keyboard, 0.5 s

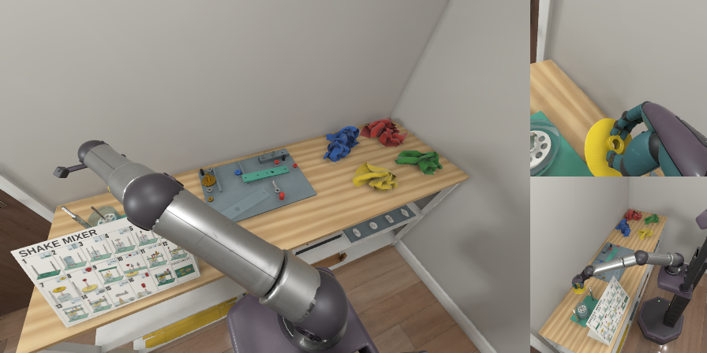R -532 608 511, -1 100 -1, -55 1 83, 21, tips 15 28 124, 24 63 126, 6 66 125, -10 43 56, -22 42 51. Base. Camera 832, 0 75 66, 100 0 0

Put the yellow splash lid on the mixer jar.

> a44 r12 s35 q3 x15
